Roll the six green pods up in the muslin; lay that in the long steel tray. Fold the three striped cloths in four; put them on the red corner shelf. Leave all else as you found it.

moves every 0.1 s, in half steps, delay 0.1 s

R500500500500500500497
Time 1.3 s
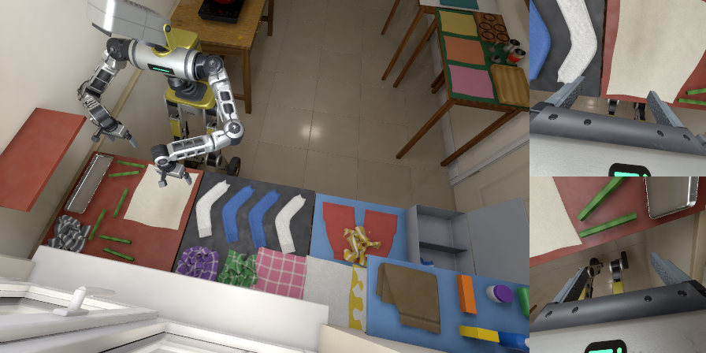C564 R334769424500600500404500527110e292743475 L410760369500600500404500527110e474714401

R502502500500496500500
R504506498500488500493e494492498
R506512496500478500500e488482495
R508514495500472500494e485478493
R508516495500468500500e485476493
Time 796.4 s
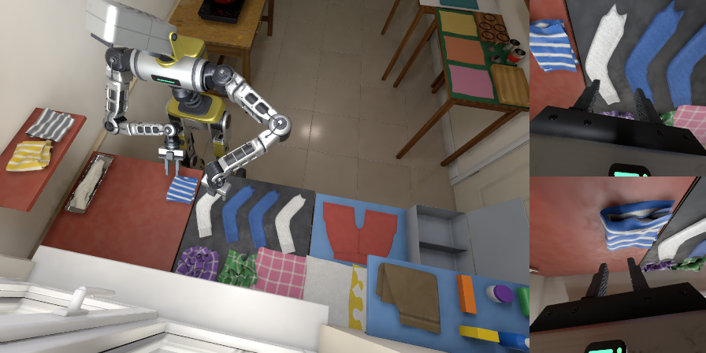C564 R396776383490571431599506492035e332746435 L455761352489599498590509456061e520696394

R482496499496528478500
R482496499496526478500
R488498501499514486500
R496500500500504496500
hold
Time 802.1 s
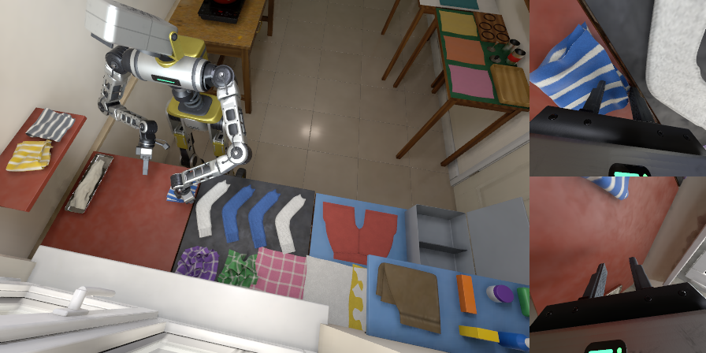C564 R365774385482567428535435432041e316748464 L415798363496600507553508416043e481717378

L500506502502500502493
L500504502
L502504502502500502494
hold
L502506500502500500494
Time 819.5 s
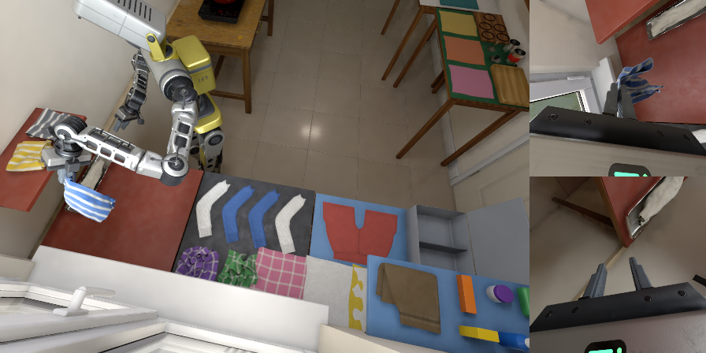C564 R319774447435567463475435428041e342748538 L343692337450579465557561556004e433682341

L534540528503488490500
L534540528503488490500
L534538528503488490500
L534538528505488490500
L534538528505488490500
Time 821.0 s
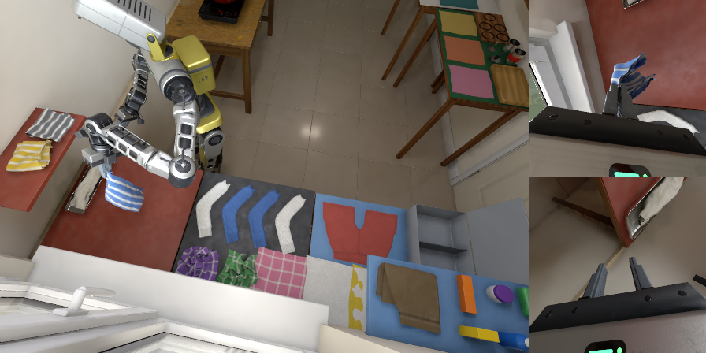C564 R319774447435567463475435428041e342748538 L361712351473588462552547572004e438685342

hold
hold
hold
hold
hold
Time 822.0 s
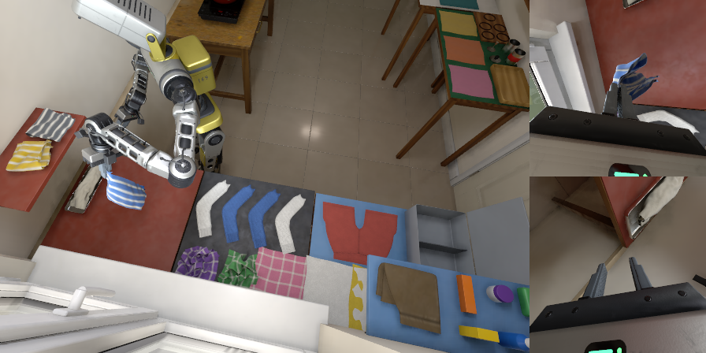C564 R319774447435567463475435428041e342748538 L361712351473588462552547572004e438685342

hold
hold
hold
hold
hold
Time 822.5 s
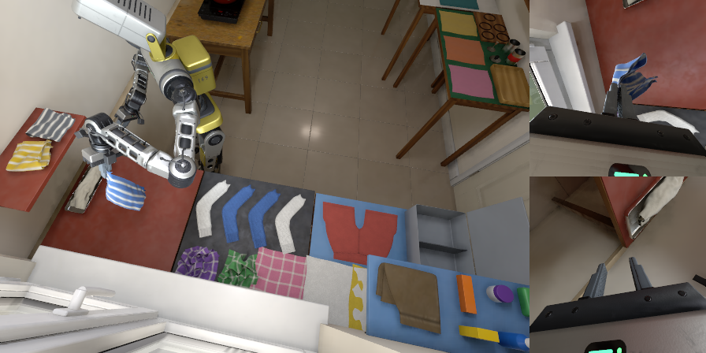C564 R319774447435567463475435428041e342748538 L361712351473588462552547572004e438685342

hold
hold
hold
hold
hold
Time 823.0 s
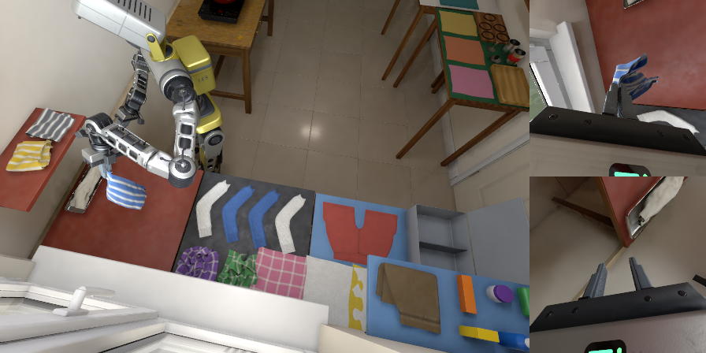C564 R319774447435567463475435428041e342748538 L361712351473588462552547572004e438685342

hold
hold
hold
hold
hold
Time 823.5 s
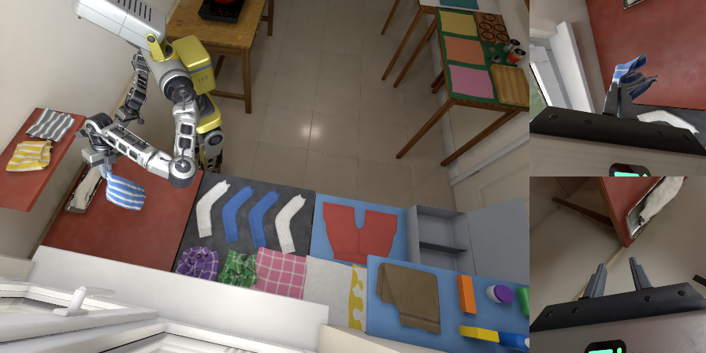C564 R319774447435567463475435428041e342748538 L361712351473588462552547572004e438685342

hold
hold
hold
hold
L497504510
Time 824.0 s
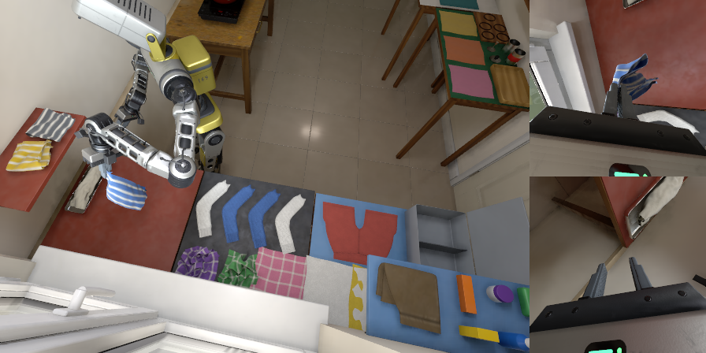C564 R319774447435567463475435428041e342748538 L361712351473588462552547572004e438685342

L492510523e486496499
L486516533500502500500
L483516539502504500500
L481520544502504498500
L481520546502504498500
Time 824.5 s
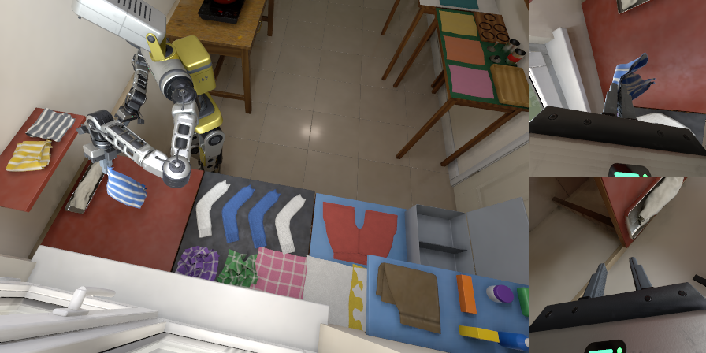C564 R319774447435567463475435428041e342748538 L359715358472589463553546571004e433685341

L481520546
L483520543502502500500
L483520543502504500500
L481518544502504498500
L481518546
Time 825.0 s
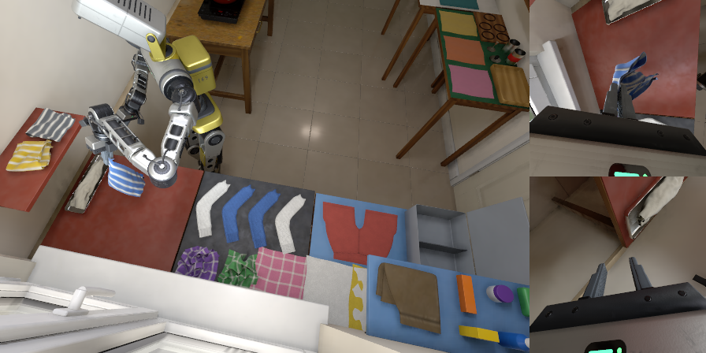C564 R319774447435567463475435428041e342748538 L354721370472589465556545570004e421687342

L481520546502504500500e460492507
L483522543502504500500e463486509
L485520543e459492513
L483522543502502498500
L481522544502504498500
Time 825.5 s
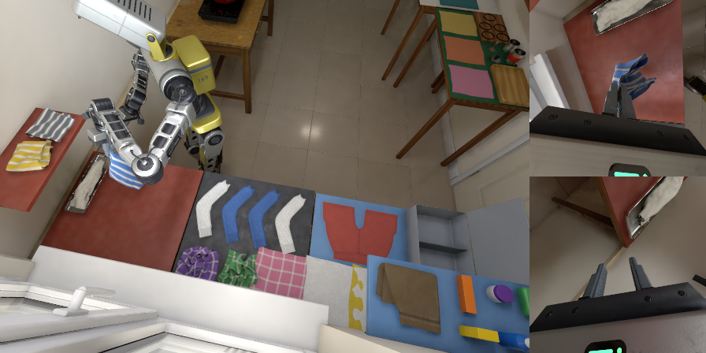C564 R319774447435567463475435428041e342747538 L349726382472590467558544569004e409686345

L483522543e457500515
L483520543502502500500e459486519
L483520543502504500500e459492521
L483522541
L487526539504500498500
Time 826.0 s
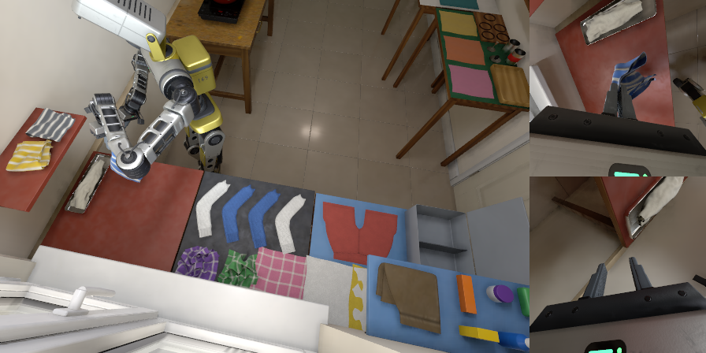C564 R319774447435567463475435428041e342748538 L344732394472591468560542568004e397686350

L492526529506498500500
L504524502508492503500
L516522475512484503500
L523518460512482503500
L523516458510482505500
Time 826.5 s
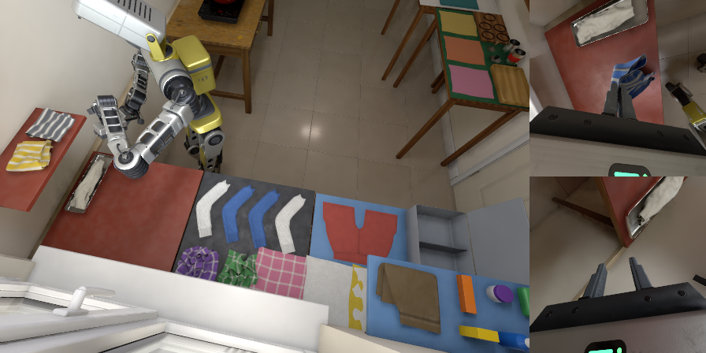C564 R319774447435567463475435428041e342748538 L343739397473592473555538574004e396690351

L523516458510482505500
L523516458512480503500
L521516458514480503500
L521518460514480503500
L523518460512478503500
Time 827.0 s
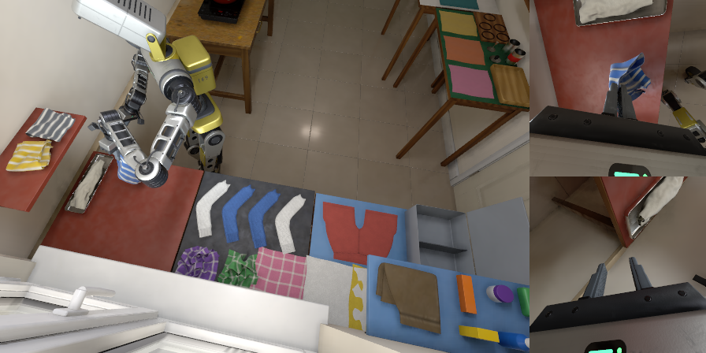C564 R319774447435567463475435428041e342748538 L350744386474594479539530587004e413694344

L523518458512478501500
L521520458512478501500
L521522460512478501500
L521524462512478501500
L519524462512478503500
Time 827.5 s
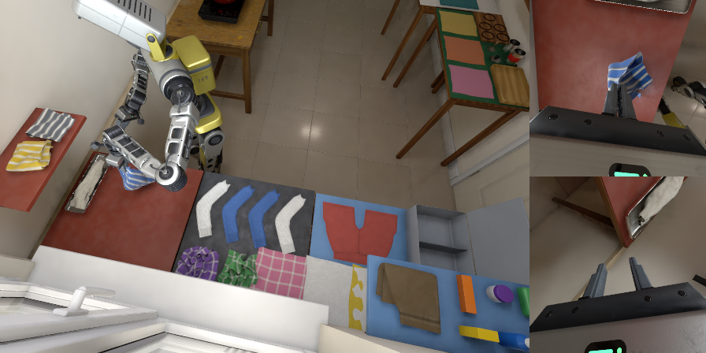C564 R319774447435567463475435428041e342748538 L356749375476596485519520596004e428695342

L519524462512478501500
L521524462514476501500
L521526462514476501500
L519524462512478501500
L516518471508484501500
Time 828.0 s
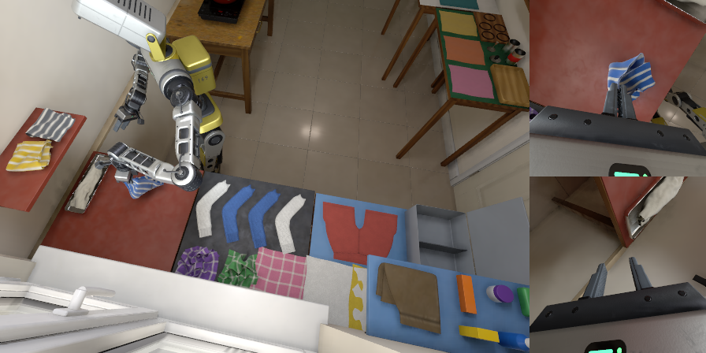C564 R319774447435567463475435428041e342748538 L362756364477597492497507600004e441695342

L511512481506488502500
L505506492
hold
hold
hold
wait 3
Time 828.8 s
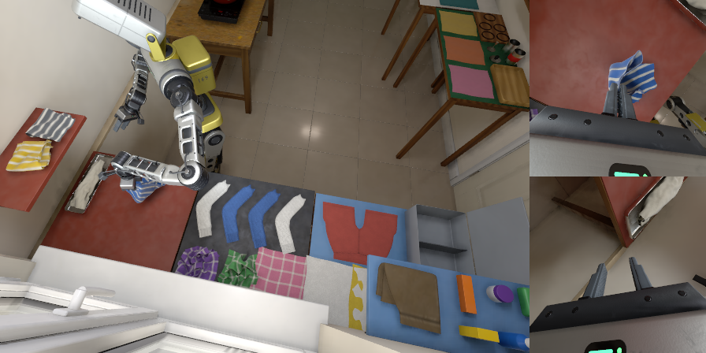C564 R319774447435567463475435428041e342748538 L364759359477597495488502599004e445695343

L503508492504496500500
L509516483506490498500
L514522475508484497500
L516526471510482499500
L518528469510480499500
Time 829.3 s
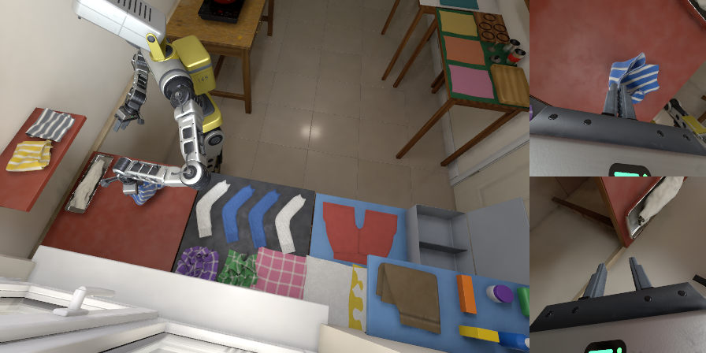C564 R319774447435567463475435428041e342748538 L366763355479598498479497598004e447695343

L520528466510480499500
L518526467510480499500
L518526467510480497500
L518528467512480497500
L518528467510480499500
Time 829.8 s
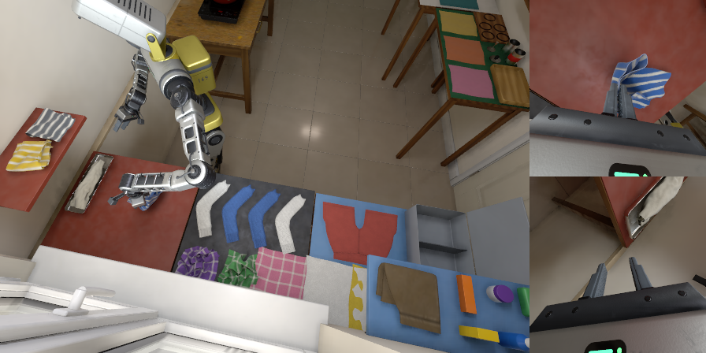C564 R319774447435567463475435428041e342748538 L371771346480598504461488591004e451695344

L518526467508482499500
L518524467508486497500
L518524467508486497500
L518524467508486497500
L519524464506488498500
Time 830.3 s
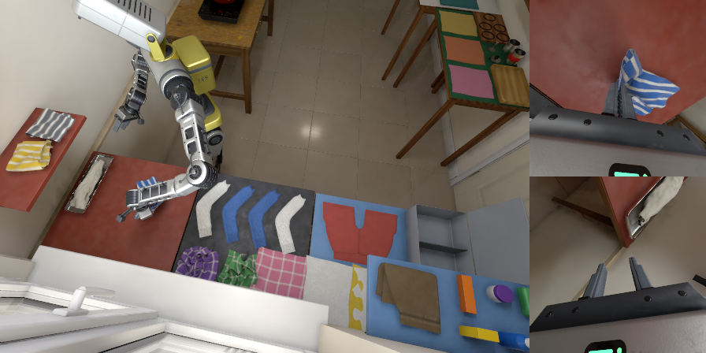C564 R319774447435567463475435428041e342748538 L376778337481598509447482583004e452696345

L519526464506488498500
L518524467506488498500
L518524467506488498500
L519524464506488498500
L519526464506488498500
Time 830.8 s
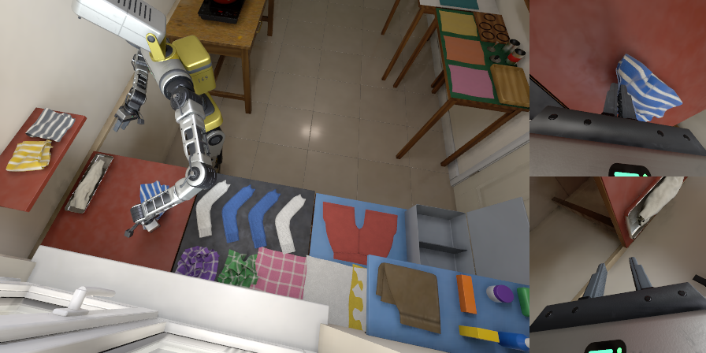C564 R319774447435567463475435428041e342748538 L382785327482597513437478575004e451698345

L518526467504490498500
L518526467502492500500
L520526466504492500500
L518526469504492498500e480510497
L512520473502494498500
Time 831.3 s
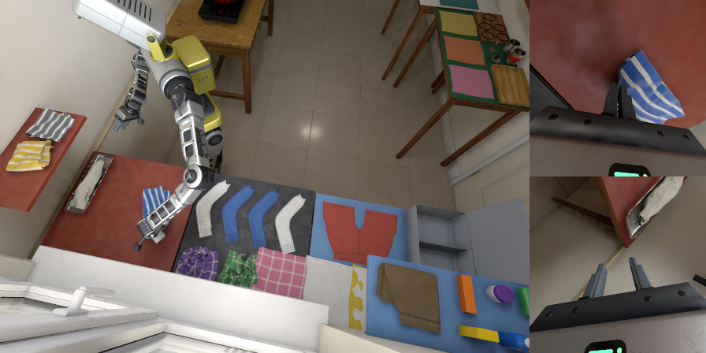C564 R319774447435567463475435428041e342748538 L387792318482597516430476567004e448702345

L509514481
L507508491500498500500
hold
hold
hold
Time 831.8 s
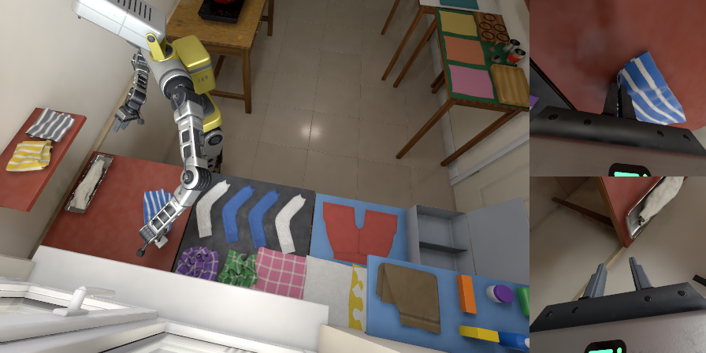C564 R319774447435567463475435428041e342747538 L389795314482597516429476566004e446703345

hold
R509502489497500492500
R520502476495500484500
R531504464492500477500
R539504455490500471500
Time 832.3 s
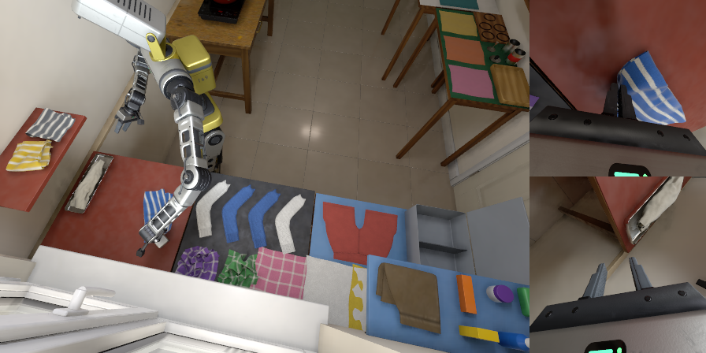C564 R322774443441571461470436430041e343748536 L389795314482597516429476566004e446703345

R541504453488500469500
R543504453488498469500
R543504453488498469500
R543502453490500469500
R543502453490500469500
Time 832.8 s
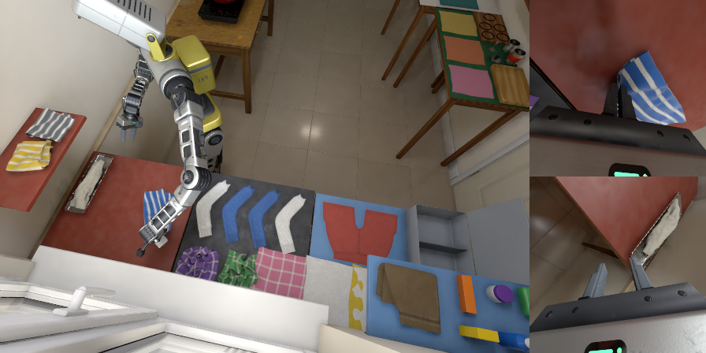C564 R334775430464580452451440436041e346753526 L388795314482597516429476566004e446703345

R543502453488498469500
R543504453488498469500
R543504453490500469500
R543504453494502472500
R543506453498502476500
